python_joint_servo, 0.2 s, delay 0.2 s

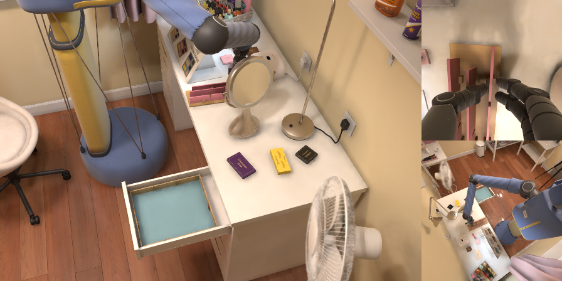R joints 66 46 -107 97 -58 -20 -136, 635 -301 182, -1 0 -100, 7 -100 0, 13, tips 0 -18 177, 15 17 178, -15 17 178. Torso joints 932. Base. Camera 291 -1693 1558, 10 62 -77, 99 -14 2
arm.servo_j([1.158, 0.801, -1.861, 1.696, -1.018, -0.354, -2.375])
arm.gripper.move(0.013)
arm.move_thumb(0.000, -0.018, 0.177)
arm.move_index(0.015, 0.017, 0.178)
arm.move_middle(-0.015, 0.017, 0.178)
torso.move(0.932)
base.move(0.000, 0.000, 0.000)

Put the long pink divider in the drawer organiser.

arm.servo_j([1.158, 0.799, -1.860, 1.698, -1.020, -0.356, -2.371])
arm.gripper.move(0.003)
arm.move_thumb(0.000, -0.014, 0.177)
arm.move_index(0.015, 0.012, 0.178)
arm.move_middle(-0.015, 0.012, 0.178)
